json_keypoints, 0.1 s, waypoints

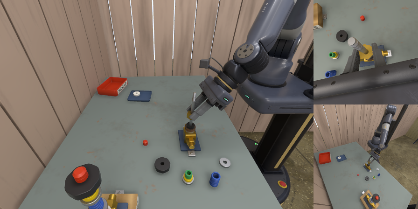R 468 301 131, 63 7 -77, 11 -99 0, 29. Base. Camera 567 712 444, 4 -83 -56, -100 -2 -3
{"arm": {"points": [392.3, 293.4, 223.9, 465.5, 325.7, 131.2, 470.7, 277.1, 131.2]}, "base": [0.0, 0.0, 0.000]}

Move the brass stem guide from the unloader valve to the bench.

{"arm": {"points": [391.7, 293.0, 249.6, 466.4, 311.7, 157.0, 468.7, 291.8, 157.0]}, "base": [-0.1, 0.1, 0.000]}
